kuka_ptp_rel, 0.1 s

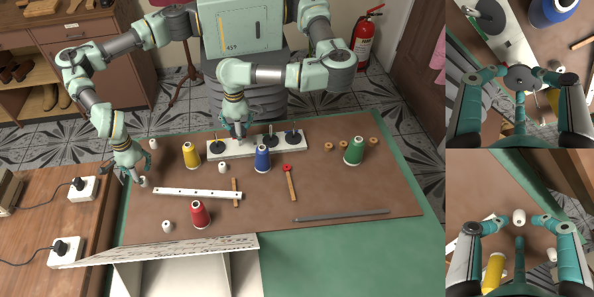R joints 91 67 -101 103 -121 97 -7, 453 -402 68, 0 0 -100, -97 -24 0, 44, tips 0 -30 147, 26 15 146, -26 15 147. L joints 90 5 -91 113 -125 108 73, 351 -57 109, -1 0 -100, 100 -1 -1, 50, tips 0 31 146, 29 -16 146, -30 -17 146. Torso joints 331. Base. Camera 1073 -63 878, -64 -5 -76, 6 99 -12

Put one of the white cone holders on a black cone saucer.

R: PTP_REL {A1 -1.09, A2 -0.12, A3 -0.01, A4 -0.28, A5 -0.14, A6 -1.19, A7 0.47}
R: GRIP(33.7)
R: SET_thumb({thumb_x 0.0, thumb_y 0.3, thumb_z 1.8})
R: SET_index({index_x 2.3, index_y 2.1, index_z 1.8})
R: SET_middle({middle_x -2.1, middle_y 2.0, middle_z 1.8})
L: PTP_REL {A1 -1.31, A2 -0.06, A3 -1.17, A4 -0.26, A5 -1.25, A6 -0.95, A7 0.40}
L: GRIP(34.9)
